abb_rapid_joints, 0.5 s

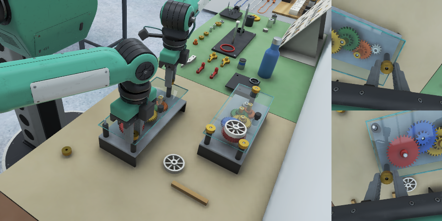R joints 95 43 -94 106 -86 88 65, 561 -184 109, -1 0 -100, 3 100 0, 24. L joints 92 30 -90 110 91 -90 -87, 513 70 109, 1 0 -100, -21 98 0, 24. Torso joints 506. Base. Camera 843 -570 605, -35 67 -65, 85 52 9
T_ROB_R: MoveAbsJ [94.9,42.7,-94.2,106.4,-86.4,88.2,65.5], vmax, fine, tool0;
T_ROB_R: g_MoveTo 24.4;
T_ROB_L: MoveAbsJ [91.8,30.0,-90.2,110.4,91.1,-89.9,-87.5], vmax, fine, tool0;
T_ROB_L: g_MoveTo 24.0;
Set_torso [506.0];
Set_base [0.0,0.0,0.0];

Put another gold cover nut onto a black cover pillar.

T_ROB_R: MoveAbsJ [96.2,42.6,-96.2,106.5,-85.9,86.7,125.7], vmax, fine, tool0;
T_ROB_R: g_MoveTo 0.0;
T_ROB_L: MoveAbsJ [90.9,30.1,-89.5,110.3,90.6,-90.1,-149.3], vmax, fine, tool0;
T_ROB_L: g_MoveTo 0.0;
Set_torso [507.4];
